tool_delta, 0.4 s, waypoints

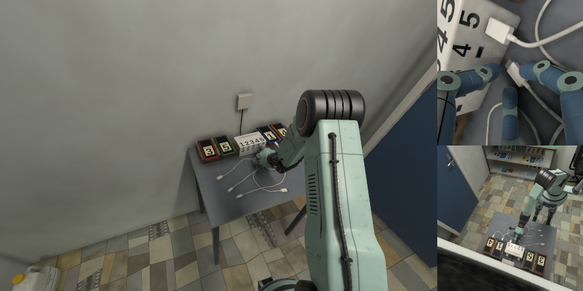R 221 689 626, -17 65 74, 13 76 -64, 24, tips 0 -20 147, 17 10 147, -17 10 147. Base. Camera 713, 0 70 71, 100 0 0

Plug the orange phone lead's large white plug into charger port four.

R501506503500503502501t500500500i500500500m501500500 B500500500
